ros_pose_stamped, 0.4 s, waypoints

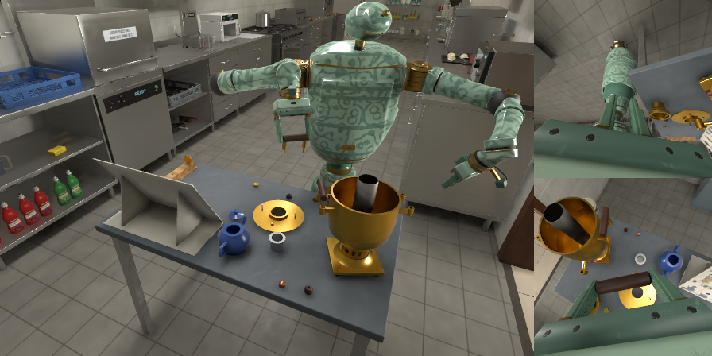R 457 -239 369, 48 15 -87, 31 -95 1, 85. L 433 299 206, -43 -27 -86, 54 -84 -1, 21. Base. Camera 1390 -265 788, -85 -6 -52, -7 100 0
right_pose: {position: {x: 0.4568, y: -0.2389, z: 0.3691}, orientation: {x: -0.953, y: -0.155, z: -0.256, w: 0.036}}
right_gripper: {position: 0.0849}
left_pose: {position: {x: 0.4329, y: 0.2989, z: 0.2063}, orientation: {x: 0.926, y: 0.272, z: -0.252, w: 0.070}}
left_gripper: {position: 0.0208}
base: {forward: 0.0000, left: 0.0000, turn_left: 0.000}

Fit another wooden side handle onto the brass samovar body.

right_pose: {position: {x: 0.5055, y: -0.0982, z: 0.3942}, orientation: {x: -0.885, y: -0.386, z: -0.240, w: 0.100}}
right_gripper: {position: 0.0751}
left_pose: {position: {x: 0.4329, y: 0.2990, z: 0.2062}, orientation: {x: 0.926, y: 0.272, z: -0.252, w: 0.070}}
base: {forward: 0.0001, left: 0.0001, turn_left: 0.000}
